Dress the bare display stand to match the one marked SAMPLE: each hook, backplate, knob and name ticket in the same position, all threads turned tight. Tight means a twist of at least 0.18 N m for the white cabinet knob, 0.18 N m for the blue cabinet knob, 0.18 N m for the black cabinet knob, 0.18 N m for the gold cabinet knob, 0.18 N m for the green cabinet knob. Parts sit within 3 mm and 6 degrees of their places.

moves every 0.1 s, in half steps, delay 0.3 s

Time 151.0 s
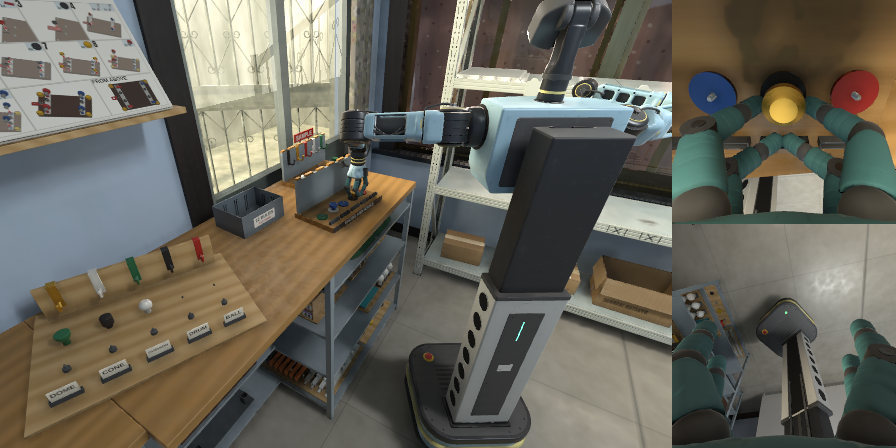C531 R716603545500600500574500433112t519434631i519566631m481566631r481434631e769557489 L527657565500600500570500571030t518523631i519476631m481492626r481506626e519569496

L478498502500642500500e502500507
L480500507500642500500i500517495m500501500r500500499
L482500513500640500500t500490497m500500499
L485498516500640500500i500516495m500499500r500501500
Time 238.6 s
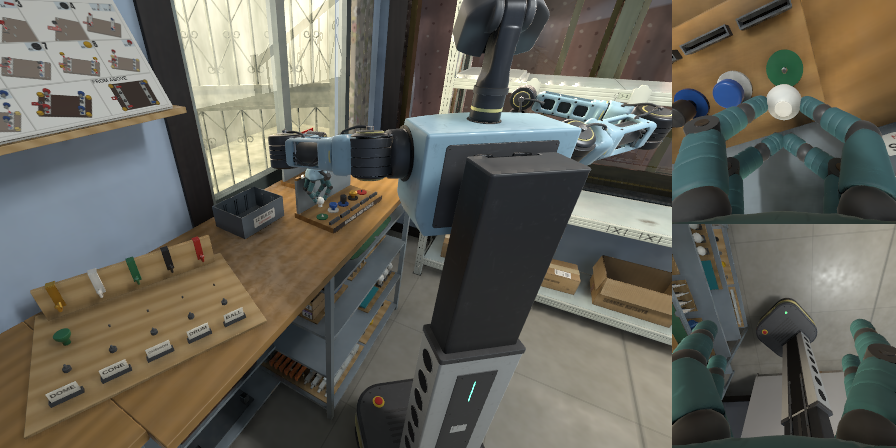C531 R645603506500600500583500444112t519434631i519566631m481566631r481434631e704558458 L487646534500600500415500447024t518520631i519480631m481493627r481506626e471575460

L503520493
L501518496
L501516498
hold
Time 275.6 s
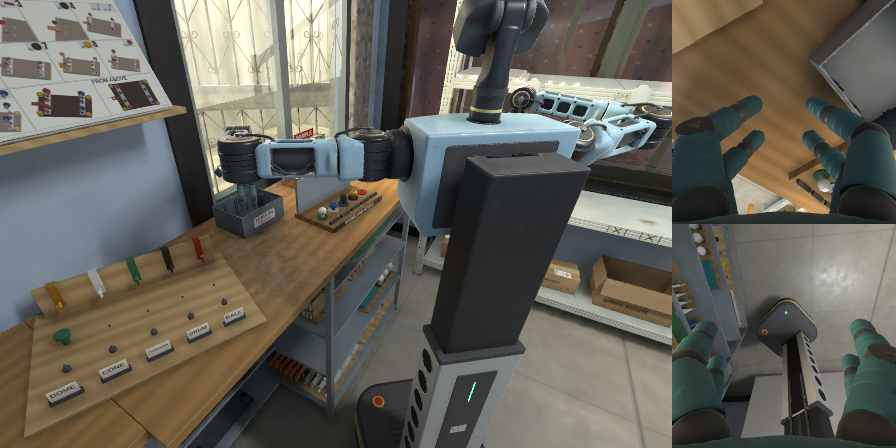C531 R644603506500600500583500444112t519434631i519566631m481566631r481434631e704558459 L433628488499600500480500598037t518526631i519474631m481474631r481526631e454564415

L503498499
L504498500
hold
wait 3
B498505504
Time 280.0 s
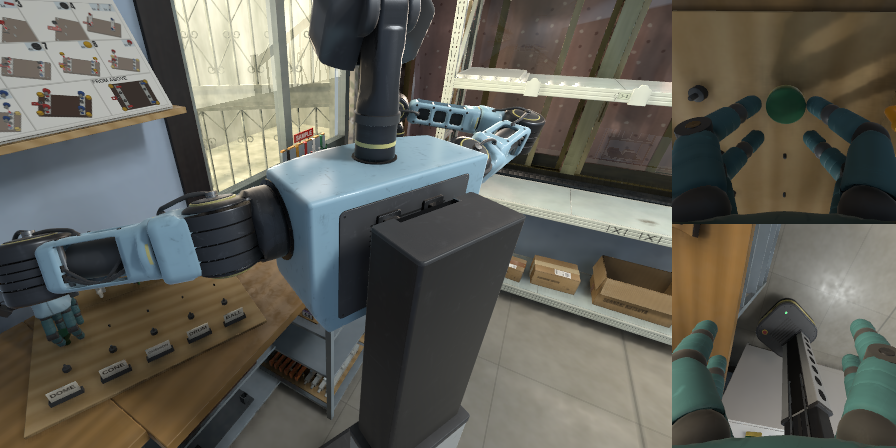C531 R543603468500600500598500481112t519434631i519566631m481566631r481434631e617558448 L344660383501600500442501582038t518527631i519473631m481473631r481527631e399576338

hold
hold
L503498499
hold
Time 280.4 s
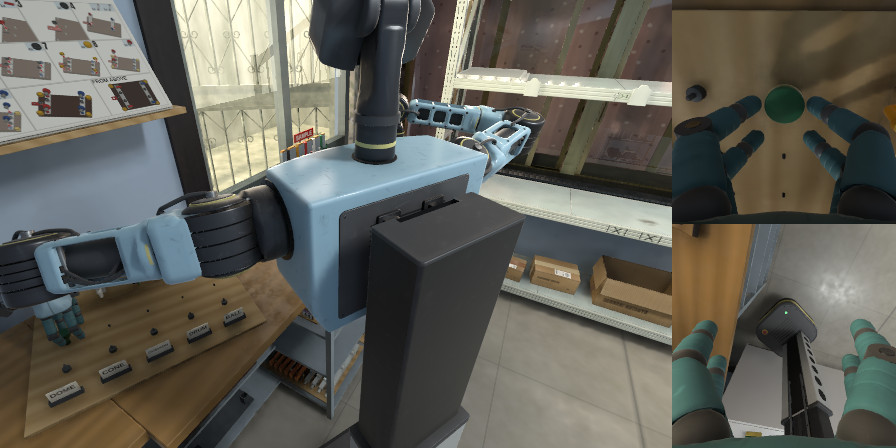C531 R543603468500600500598500481112t519434631i519566631m481566631r481434631e617558448 L344660383500600500442500582038t518527631i519473631m481473631r481527631e399576338

hold
Lt500495500i500504500m500505500r500494500
hold
Li500504500m500505500r500494500
Lt500495500i500504500m500505500r500496500
Lt500498500i500503500m500503499r500496499
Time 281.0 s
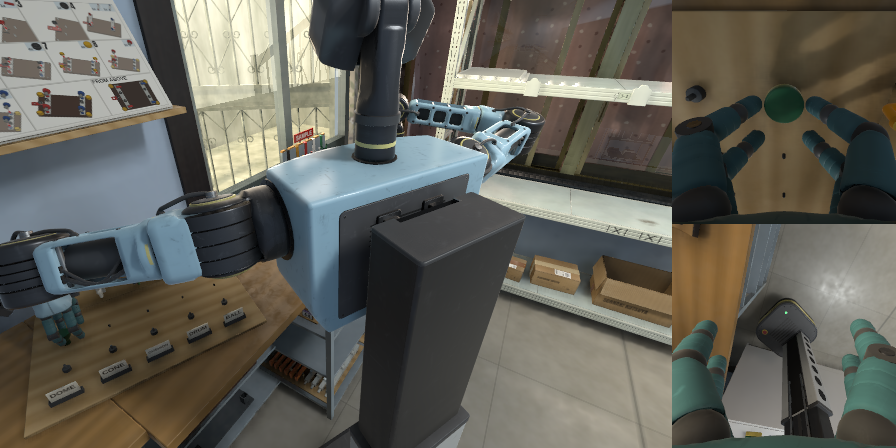C531 R543603468500600500598500481112t519434631i519566631m481566631r481434631e617558448 L344660383499600500443499582035t518525631i519474631m481475631r481525631e399576337

Lt500494498i500510497m500510497r500490496
Lt500489496i500518494m500516494r500483493
Lt500488496i500520493m500517494r500483493
L503490499t500487496i500521493m500513495r500487495
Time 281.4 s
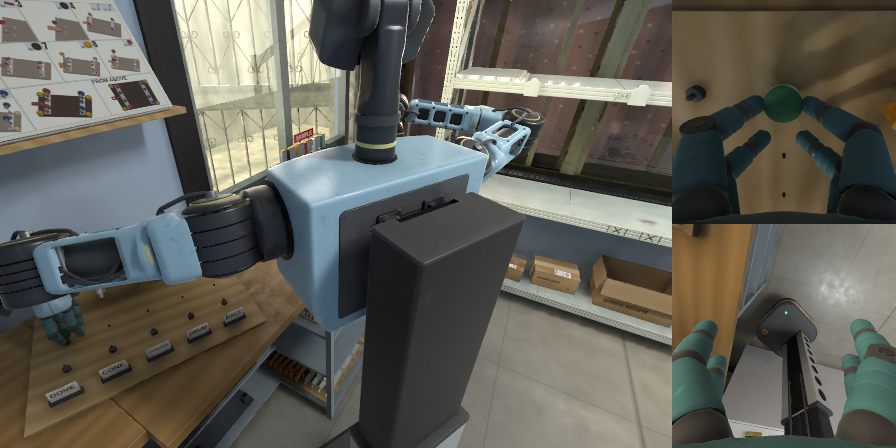C531 R543603468500600500598500481112t519434631i519566631m481566631r481434631e617558448 L344660383499600500443499582030t518522631i519476631m481480631r481519631e399576337

L503474499t500487496
L503450499500498500500m500505498r500495498
L506426500500496500500
L519418505500476500500
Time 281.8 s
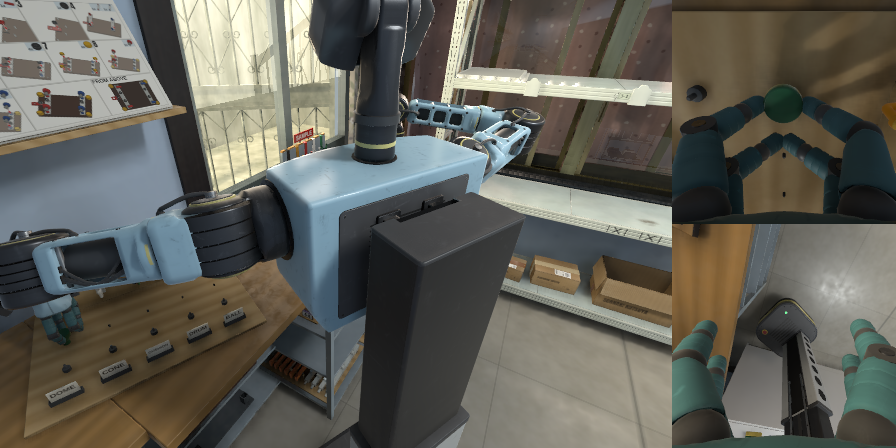C531 R543603468500600500598500481112t519434631i519566631m481566631r481434631e617558448 L344659383499600500443499582028t518521630i519477631m481493626r481505626e399576337

L544426514500444500500
L564444522501414498500
L575464528501398498500
L579478530499394497500t500488496i500519493m500504498r500496498
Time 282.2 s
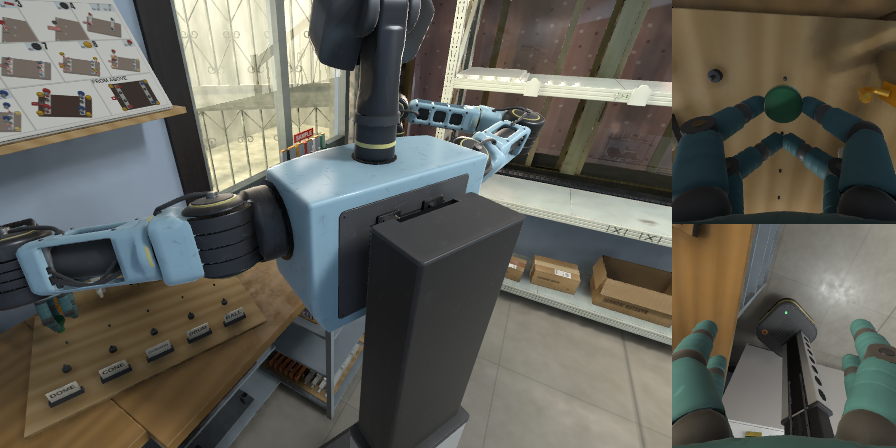C531 R543603468500600500598500481112t519434631i519566631m481566631r481434631e617558448 L346647384499600500436499577028t518521630i519477631m481493627r481505626e399571332

L580486530499392497500e502492488
L580488530501392498500e501492492
L580490530501392498500e500490496
L581488528501392498500
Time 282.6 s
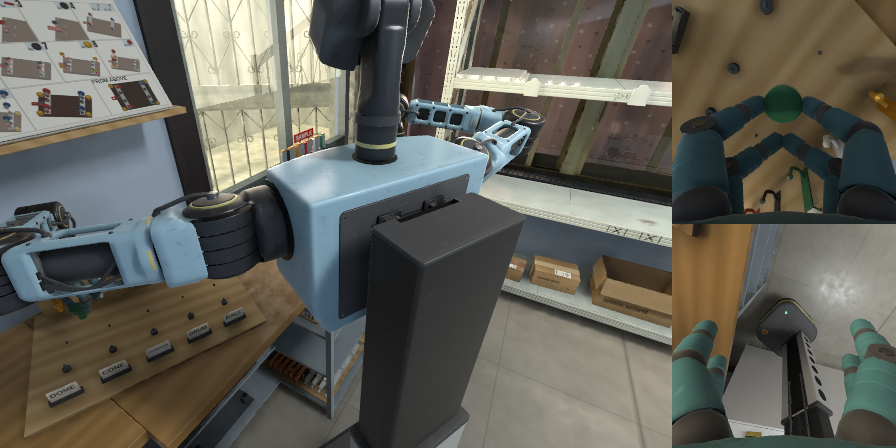C531 R543603468500600500598500481112t519434631i519566631m481566631r481434631e616558448 L358641389499600500403499525028t518521630i519477631m481493627r481505626e399568326

L581488528501390498500
L581488528501392498500
L579488528501394496500
L570490524501406496500
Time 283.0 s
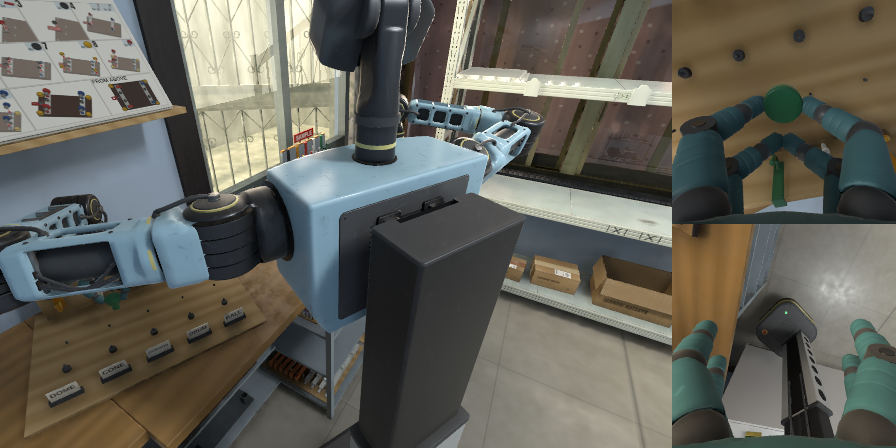C531 R543603468500600500598500481112t519434631i519566631m481566631r481434631e616558448 L372639395499600500409499460028t518521630i519477631m481493627r481505626e399567325

L557492519501424498500
L538494512501450498500
L521496508501474498500
hold
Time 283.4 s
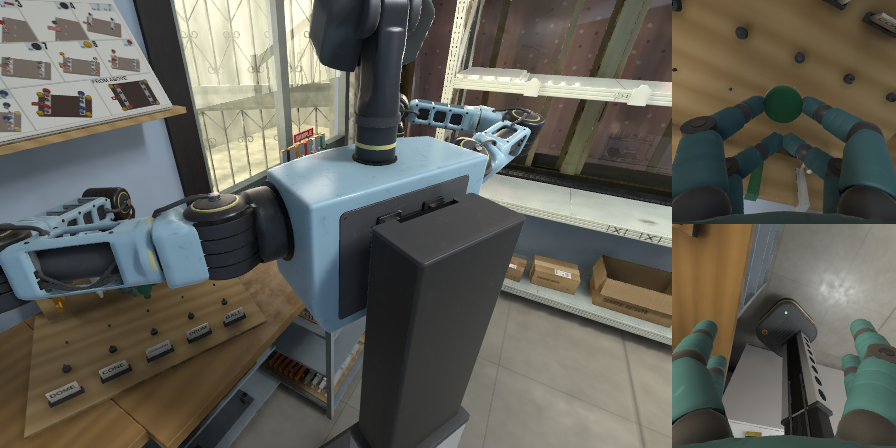C531 R543603468500600500598500481112t519434631i519566631m481566631r481434631e616558448 L386637400500600500450500414028t518521630i519477631m481493627r481505626e399567325

hold
hold
hold
hold
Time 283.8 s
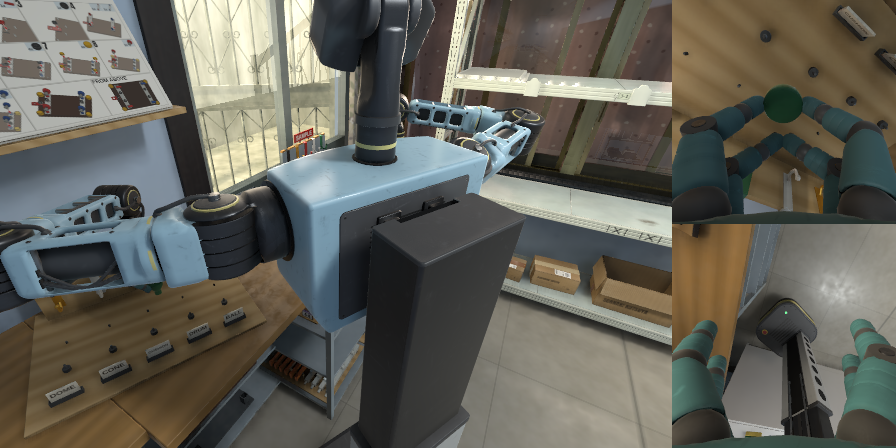C531 R543603468500600500598500481112t519434631i519566631m481566631r481434631e616558448 L389637401500600500465500406028t518521630i519477631m481493627r481505626e399567326

B501498499
B503494496
L503498499 B507488491
B511481486
B515474481
B518468477
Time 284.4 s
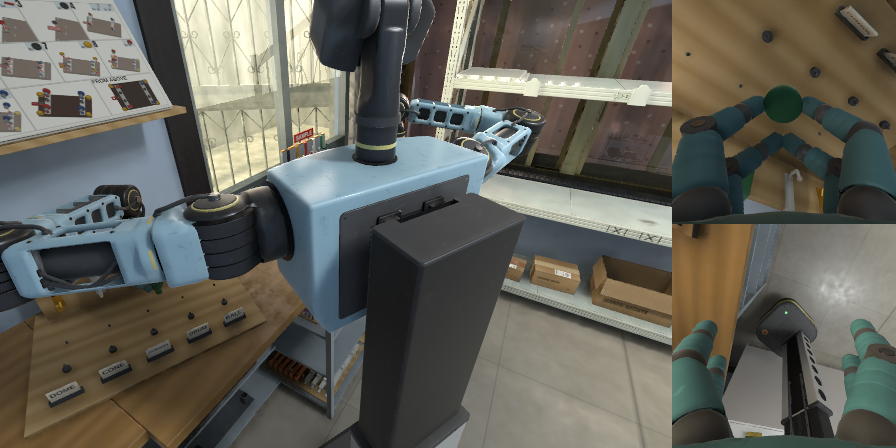C531 R544603469500600500598500480112t519434631i519566631m481566631r481434631e618558449 L390637402501600500464501407028t518521630i519477631m481493627r481505626e399567328

B521463472
B524458469
B527453465
B529449462
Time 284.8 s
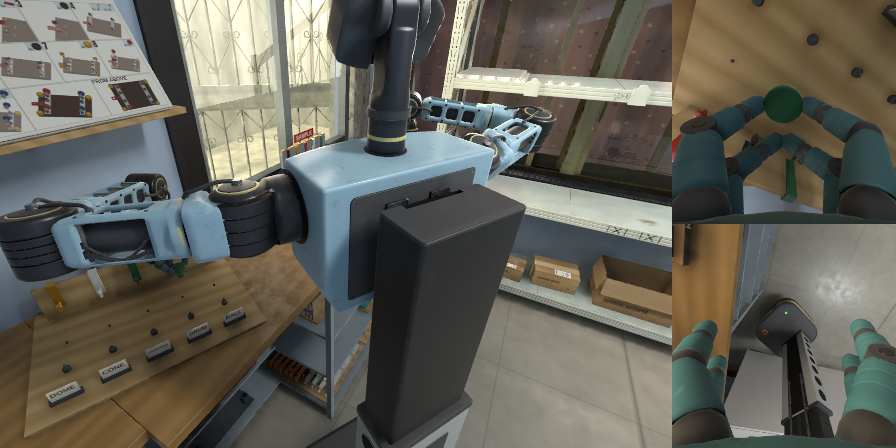C531 R556603479500600500597500475112t519434631i519566631m481566631r481434631e628558454 L398637421501600500459500409028t518521630i519477631m481493627r481505626e404567346

B530445460
B532442458
B533439456
B534438455
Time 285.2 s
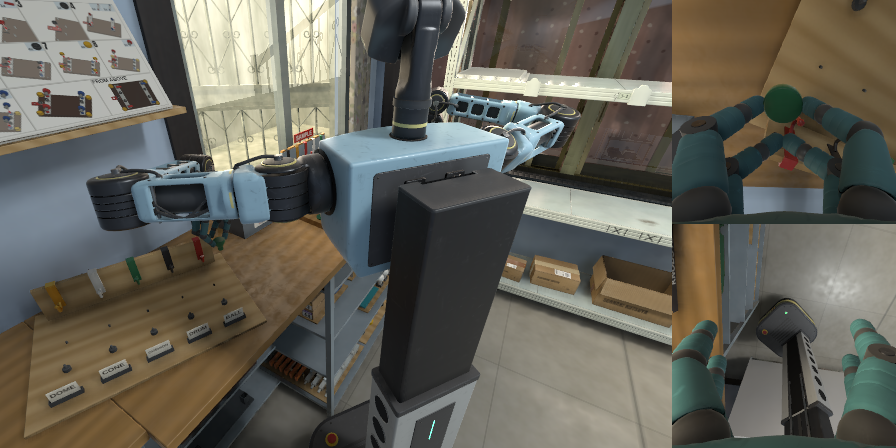C531 R580603495500600500594500465112t519434631i519566631m481566631r481434631e649558463 L417637454501600500450501413028t518521630i519477631m481493627r481505626e415567379

Li500520493m500505498 B534437454
B534437454
B534438455
B533440456
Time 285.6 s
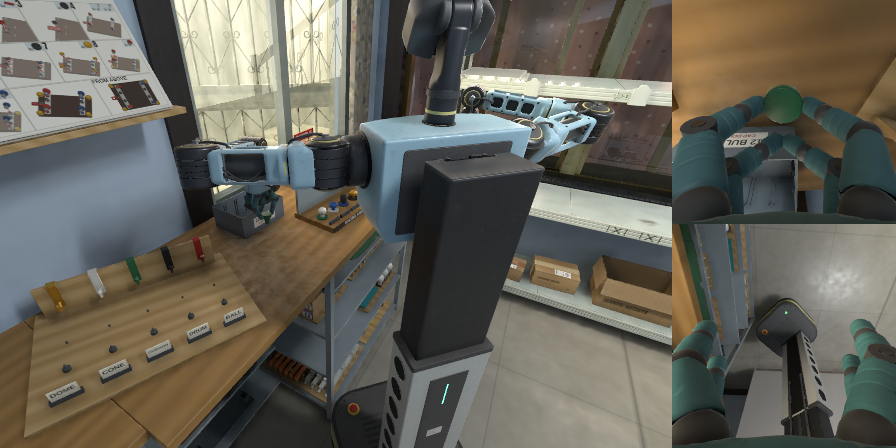C531 R613603513500600500588500453112t519434631i519566631m481566631r481434631e678558471 L447637493501600500439500421028t518521630i519477631m481493627r481505626e434567418

B532441457
B530444459
B529448462
B527452465
